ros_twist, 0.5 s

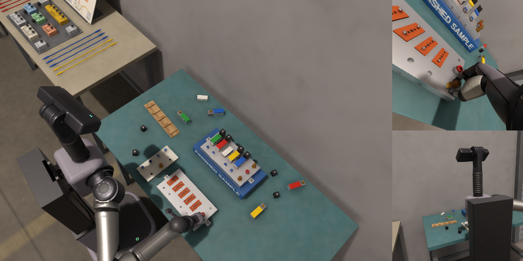R 316 -397 899, -2 1 -100, 100 -10 -2, 5, tips 11 28 104, 14 52 105, 5 37 53, -9 36 47. Base. Camera 65 -663 2323, 33 39 -86, 81 -59 4

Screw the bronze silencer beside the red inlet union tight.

twist: {linear: {x: 0.002, y: -0.001, z: 0.001}, angular: {x: 0.01, y: 0.01, z: -2.00}}
gripper: {position: 0.000}
thumb: {thumb_x: 0.000, thumb_y: 0.000, thumb_z: 0.000}
index: {index_x: 0.000, index_y: 0.000, index_z: 0.000}
middle: {middle_x: 0.000, middle_y: 0.000, middle_z: 0.000}
ring: {ring_x: 0.000, ring_y: 0.000, ring_z: 0.000}
cmd_vel: {linear: {x: 0.000, y: 0.000}, angular: {z: 0.000}}
